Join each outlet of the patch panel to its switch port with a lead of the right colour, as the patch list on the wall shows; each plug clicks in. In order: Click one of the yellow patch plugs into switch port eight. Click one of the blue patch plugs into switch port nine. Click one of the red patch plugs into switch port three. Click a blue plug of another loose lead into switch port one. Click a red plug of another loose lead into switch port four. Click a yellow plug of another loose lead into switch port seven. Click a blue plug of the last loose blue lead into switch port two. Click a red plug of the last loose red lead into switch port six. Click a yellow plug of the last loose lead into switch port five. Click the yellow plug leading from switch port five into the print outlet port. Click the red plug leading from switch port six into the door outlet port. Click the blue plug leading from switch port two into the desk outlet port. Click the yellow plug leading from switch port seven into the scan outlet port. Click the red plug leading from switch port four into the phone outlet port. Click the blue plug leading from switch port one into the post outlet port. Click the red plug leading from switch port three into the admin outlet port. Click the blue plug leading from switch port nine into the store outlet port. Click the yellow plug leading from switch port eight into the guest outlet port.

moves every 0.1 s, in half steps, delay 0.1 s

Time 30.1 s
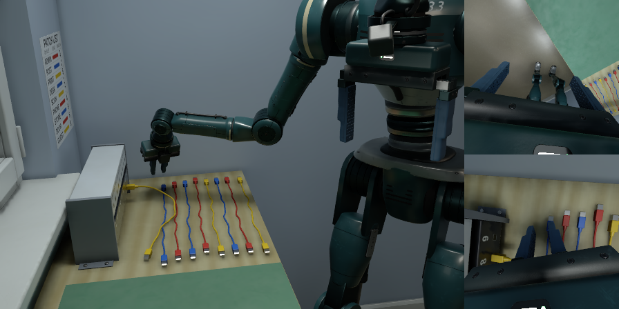C519 R436635607479587545591501540024e522591568 L547548392500600500427500569110e622505396

R510508514500528500500
R507506509500520500500
R503502503500510500500
hold
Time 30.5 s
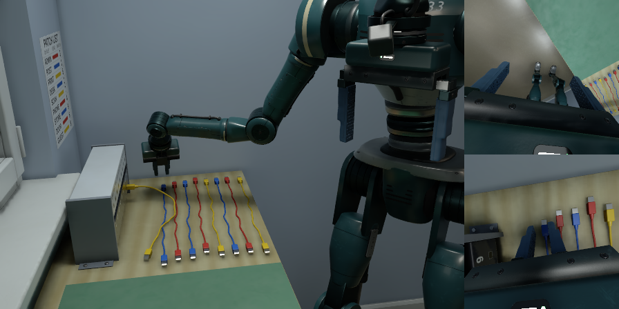C519 R438637610489587549598501520024e519589566 L547548392500600500427500569110e622505396

R500500500
R500502500500500500500
hold
R500504500
R500526494500506500500
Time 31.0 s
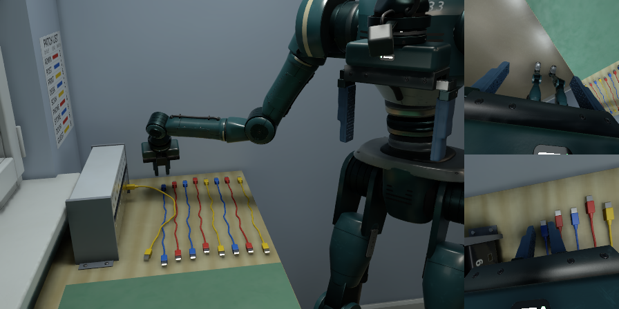C519 R439637610490587549598501519024e518589566 L547548392500600500427500569110e622505396

R502548488500510500500
R502554488500508500500
R502544494500504500500
R501528498
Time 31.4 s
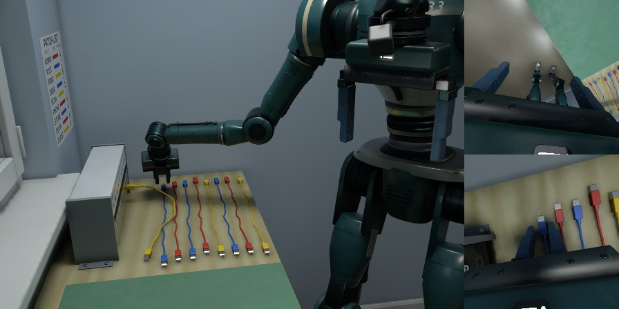C519 R439645609492587549599501514024e516589564 L547549392500600500427500569110e622505396

R500514500
hold
hold
R500500500500500500476
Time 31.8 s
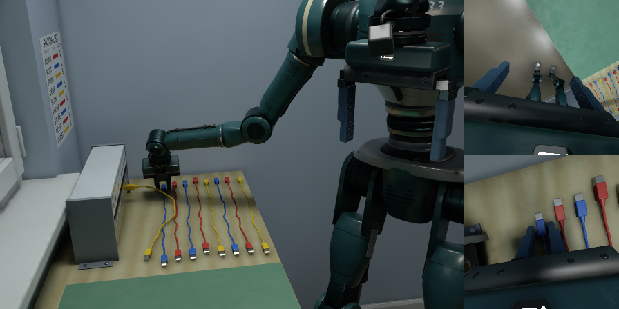C519 R439649609493587549599501513024e516588564 L547548392500600500427500569110e622505396

hold
hold
hold
hold
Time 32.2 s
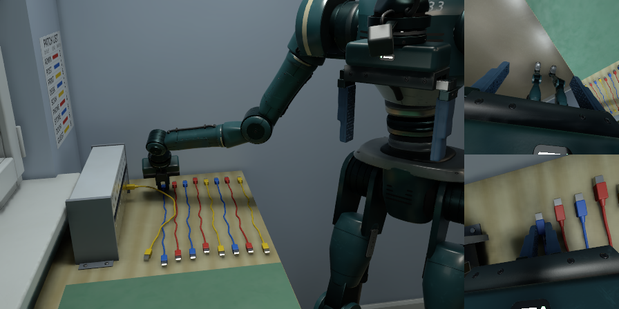C519 R439649609493587549599501513014e516588564 L547548392500600500427500569110e622505396

hold
R500490500500488500500
R499480502500476500500
R501474503500470500500
R499470502500466500500
